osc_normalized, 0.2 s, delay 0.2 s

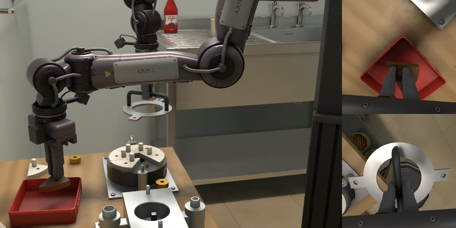R 409 2 140, 0 0 -100, 0 -100 0, 11. L 451 400 73, 0 -1 -100, -92 38 0, 10. Base. Camera -77 1098 490, 33 -89 -32, -94 -35 0

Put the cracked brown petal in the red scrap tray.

[0.000, 0.000, 0.000, 0.000, 0.000, 0.000, 1.00, -0.002, 0.002, -0.013, 0.000, 0.000, 0.000, 1.00, 0.000, 0.000, 0.000]
